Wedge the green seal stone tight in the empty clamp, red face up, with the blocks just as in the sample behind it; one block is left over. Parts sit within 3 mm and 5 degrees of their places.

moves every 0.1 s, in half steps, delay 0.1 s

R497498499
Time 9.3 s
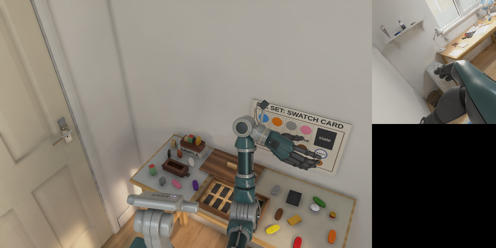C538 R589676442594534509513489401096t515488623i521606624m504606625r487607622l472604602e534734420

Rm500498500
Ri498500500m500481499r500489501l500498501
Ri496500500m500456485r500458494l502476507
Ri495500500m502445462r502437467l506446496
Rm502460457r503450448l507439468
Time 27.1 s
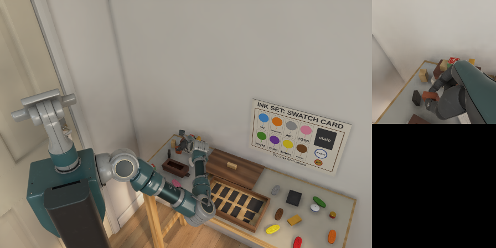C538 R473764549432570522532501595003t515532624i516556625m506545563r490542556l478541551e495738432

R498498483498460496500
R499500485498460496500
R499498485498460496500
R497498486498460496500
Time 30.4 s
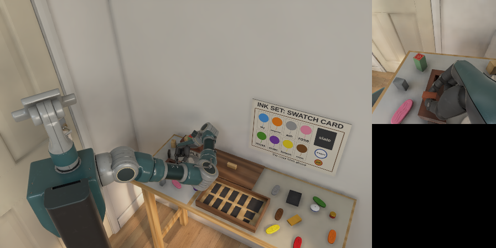C538 R472773530464575444419505559003t515532624i516556625m506545563r490542556l478541551e498727467

R505516509480500513500
R501514502489498506500
R503510494
R505506493500500500500
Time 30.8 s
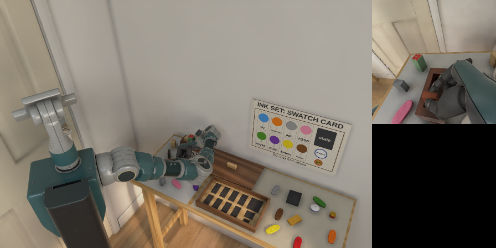C538 R473776532459565436419507558003t515532624i516556625m506545563r490542556l478541551e494729473

R503504494
R500504496
hold
hold
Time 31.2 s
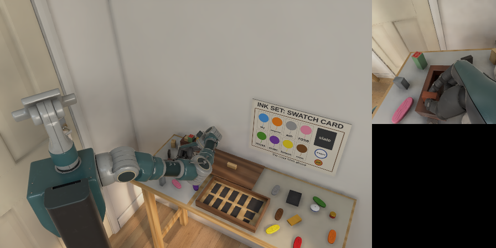C538 R474777531459565436419506558003t515532624i516556625m506545563r490542556l478541551e493729473

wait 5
Rt501506498i501495498
Rt501500500i500499500
Rt500499500i500501500
Rt500498500i500501500
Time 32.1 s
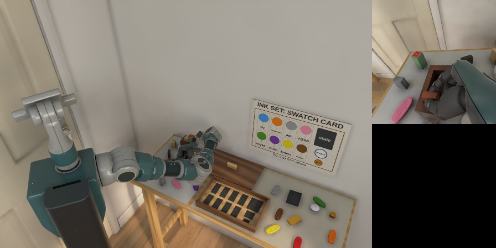C538 R474777531459565436419506558005t515531624i516557626m506545563r490542556l478541551e493729473

Rt500498500i500502500
Rt500497500i500503500
Rt500494500i499509500m500498503r500499504l500499501
Rt500496500m500498505l501498505
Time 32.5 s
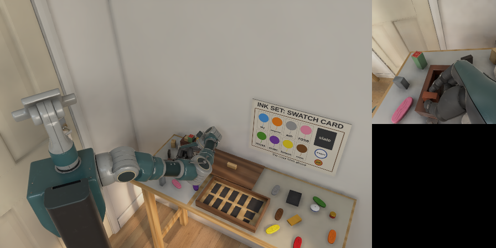C538 R474777531459565436419506558011t515527624i516561626m507544564r490542557l478541551e493729473

Rt500499500m500499507r500499507
Rl500499503
Rr500500504l500500502
Rm500500502r500500502l500500502
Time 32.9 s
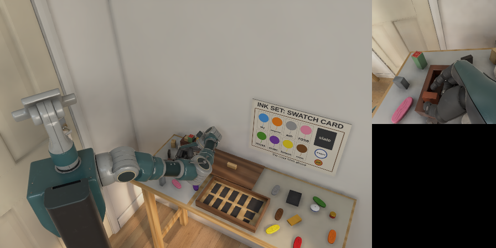C538 R474777531459565436419506558014t515526624i515567626m507543571r490541565l478539557e493729473

Rm500500502r500500502
Rm500500502l500500502
Rm500500502
R497486499502502499500t500495500i500506499m500500502
R496464505506506495500t500489500i500511499l501500501e519482485
R493454513512510489500t500489500i500511500
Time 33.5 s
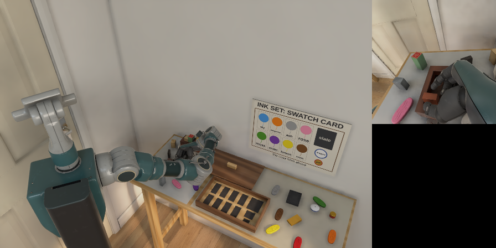C538 R474775532459566438420507560021t515522624i516573625m507543574r490541566l478539559e495728472

R486464521519516485500
R483480527524522481500
R483486532525524478500
R483490532524522476500
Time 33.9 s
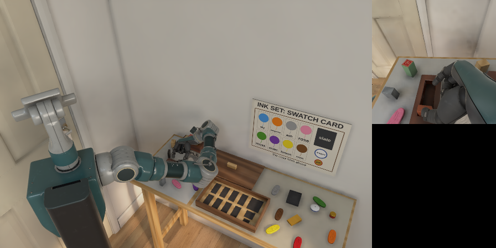C538 R471770538461580454430507571032t515515624i515579625m507543574r490541566l479539560e500725464

R481494533524522476500
R480494531523522474500
R480494531523524474500
R480496531521522475500
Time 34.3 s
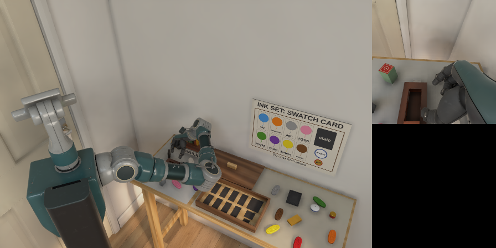C538 R468769546471592472443507582032t515514624i515579625m507543574r490541566l479539560e503724459

R481496533520522474500
R481498533519522472500
R481498533518524470500
R480498531515524469500
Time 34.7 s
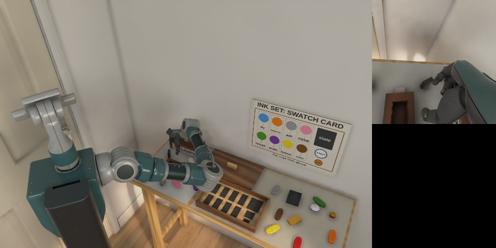C538 R465769554486598488458505590032t515514624i515579625m507543574r490541566l479539560e504722459

R479496534514522470500
R479498534514522470500
R480500535513522468500
R480500535510522468500
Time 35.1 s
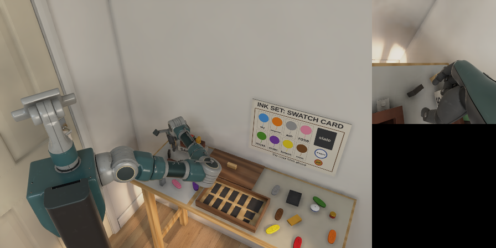C538 R462769561506600497473505596032t515514624i515579625m507543574r490541566l479539560e501722465

R478498536510522468500
R478500536507524467500
R478500536507524467500
R480502535505522466500
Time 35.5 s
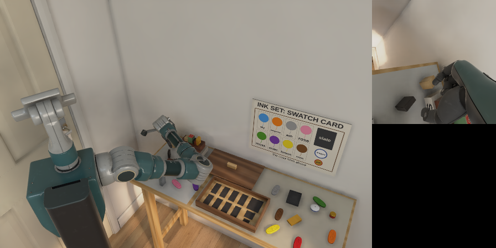C538 R459770569528596499491504599032t515514624i515579625m507543574r490541566l479539560e492729476

R480502535505522466500
R480504535503522467500
R478506536503524467500
R479510538500524466500
